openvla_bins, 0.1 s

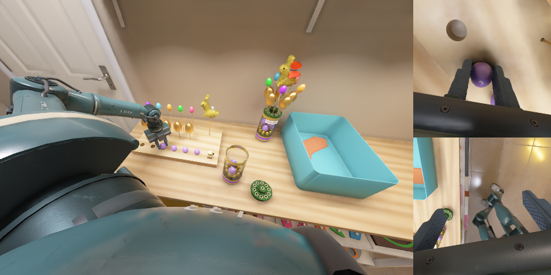R 530 86 81, 0 70 71, 15 71 -69, 110. L -234 42 732, -1 69 72, 80 -43 42, 30. Base. Head 37 46. Camera 602, 0 -70 -72

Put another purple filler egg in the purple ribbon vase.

128 128 128 128 128 128 255 130 123 121 128 126 126 62 128 128 128 128 128
